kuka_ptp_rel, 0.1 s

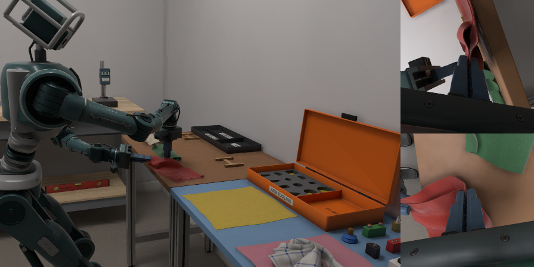R joints 67 -7 -66 55 59 -94 129, 518 76 45, -1 6 -100, 96 28 0, 2. L joints 11 34 -66 118 -58 -54 138, 427 60 37, 96 -25 -12, 6 60 -79, 3. Torso joints 365. Base. Camera -1 -1504 526, 38 90 -23, 92 -38 3

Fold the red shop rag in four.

R: PTP_REL {A1 -0.20, A2 1.29, A3 1.11, A4 1.25, A5 0.97, A6 0.03, A7 -0.23}
R: GRIP(0.0)
L: PTP_REL {A1 1.18, A2 -0.37, A3 -0.55, A4 0.55, A5 1.43, A6 -0.99, A7 -4.22}
L: GRIP(0.4)
